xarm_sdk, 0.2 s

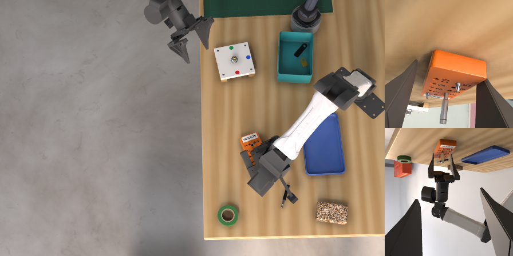R 414 -80 198, 5 83 -55, -99 -4 -14, 75. L 465 287 16, -14 -49 -86, 97 -26 0, 75. Camera 866 568 1627, -19 -31 -93, -75 65 -7
right.set_servo_cartesian([413.8, -79.6, 197.7, -165.9, 55.4, -76.3])
right.set_gripper_position(850)
left.set_servo_cartesian([465.1, 286.8, 16.4, -179.9, 30.8, 74.9])
left.set_gripper_position(850)

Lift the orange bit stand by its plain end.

right.set_servo_cartesian([413.8, -79.6, 197.7, -166.0, 55.4, -76.5])
left.set_servo_cartesian([465.4, 290.7, 20.1, -180.1, 30.0, 73.0])
